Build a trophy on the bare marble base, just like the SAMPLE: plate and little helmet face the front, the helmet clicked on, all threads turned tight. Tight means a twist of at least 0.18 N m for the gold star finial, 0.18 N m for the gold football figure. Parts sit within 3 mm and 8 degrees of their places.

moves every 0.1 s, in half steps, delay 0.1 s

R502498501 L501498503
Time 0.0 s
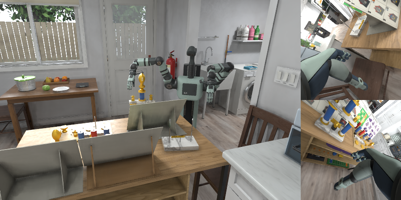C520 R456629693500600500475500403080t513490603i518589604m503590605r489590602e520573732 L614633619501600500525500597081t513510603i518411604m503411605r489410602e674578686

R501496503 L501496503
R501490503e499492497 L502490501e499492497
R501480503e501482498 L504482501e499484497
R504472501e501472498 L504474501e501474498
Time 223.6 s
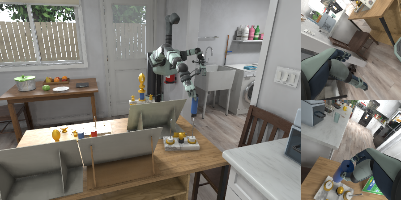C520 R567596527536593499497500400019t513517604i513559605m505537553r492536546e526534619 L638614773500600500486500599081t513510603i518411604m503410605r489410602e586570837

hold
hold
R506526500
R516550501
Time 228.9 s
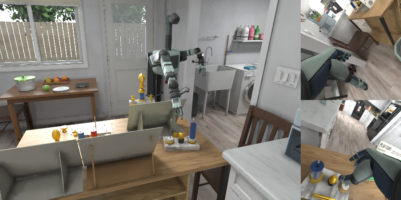C520 R547623525532594494480501402033t512508604i513571605m505536562r492534555e522545614 L638614773500600501486500599081t513510603i518411604m503410605r489410602e586570837

R399484487503532509500
R397494486503532509500
R400498485501530509500
R400498485501530509500
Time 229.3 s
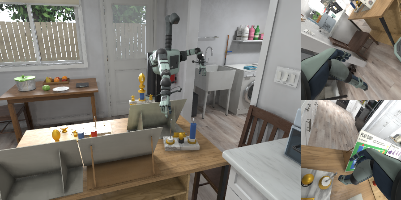C520 R526621521524597490458501409033t512508604i513571605m505536562r492534555e518543614 L638614773500600501486500599081t513510603i518411604m503410605r489410602e586570837

R400498485503532509500
R420498489502526507500
R455498496501514504500
hold
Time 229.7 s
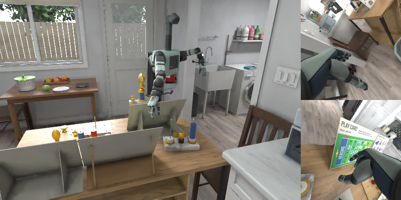C520 R507621518517598487441500419033t512508604i513571605m505536562r492534555e514547612 L638614773500600501486500599081t513510603i518411604m503410605r489410602e586570837

R499498502500500500500
R501498503
B499498498
B495489491
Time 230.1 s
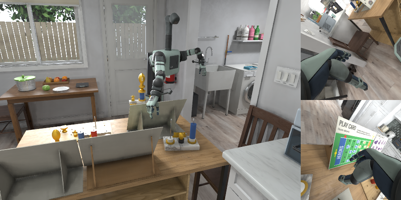C520 R507621518517598488440500420033t512508604i513571605m505536562r492534555e513548612 L638614773500600501486500599081t513510603i518411604m503410605r489410602e586570837

B490476481
B484463471
B479453463
B475446457
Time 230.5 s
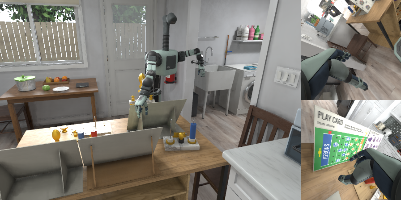C520 R483620516515598486435499424033t512508604i513571605m505536562r492534555e498548609 L630615762500600500492500600081t513510603i518411604m503410605r489410602e582570830

B474443454
B474444455
B476448458
B480455464
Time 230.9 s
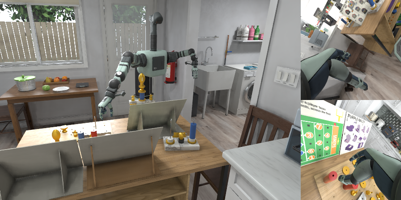C520 R429621513514598485426500433033t512508604i513571605m505536562r492534555e459547605 L607614738501600501505499600081t513510603i518411604m503410605r489410602e570570813

B485466472
B490478482
hold
hold
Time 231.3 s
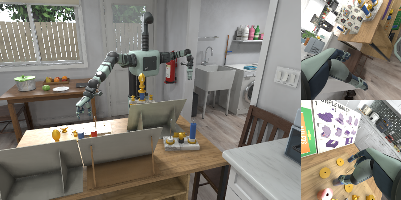C520 R400621516513598484421500438033t512508604i513571605m505536562r492534555e433547605 L594614727501600501512499599081t513510603i518411604m503410605r489410602e562570803

hold
hold
hold
hold
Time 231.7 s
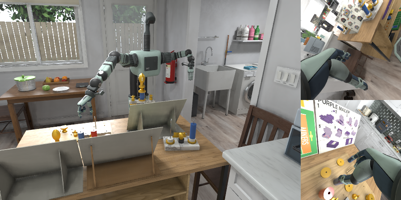C520 R403620516513598484422500438033t512508604i513571605m505536562r492534555e433548605 L596615728500600500512500599081t513510603i518411604m503410605r489410602e562570803

hold
hold
hold
R481522527
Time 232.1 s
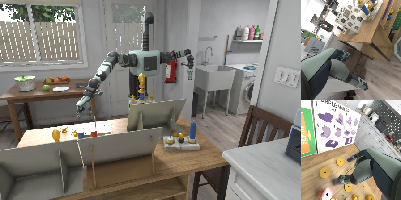C520 R401621516513598484421500438033t512508604i513571605m505536562r492534555e432548605 L595614728501600500512499599081t513510603i518411604m503410605r489410602e561570803

R457548549
R446570556
R453578548
R461588542
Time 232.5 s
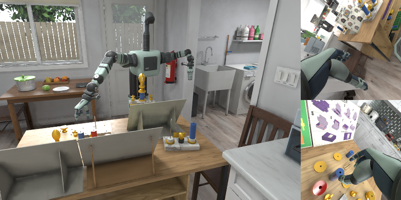C520 R394632524513598483421500438033t513508604i513571605m505536562r492534555e428547606 L595614728501600500512500599081t513510603i518411604m503410605r489410602e561570803

R470584535
R483552522
R493516510
hold
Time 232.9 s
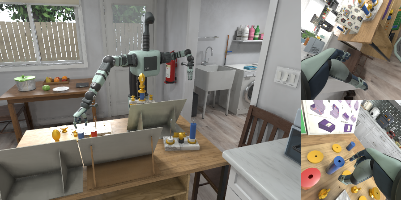C520 R389646530513598484421500438033t513508604i513571605m505536562r492534555e423555606 L595614727501600500512499599081t513510603i518411604m503410605r489410602e562570803

hold
hold
hold
R502506482
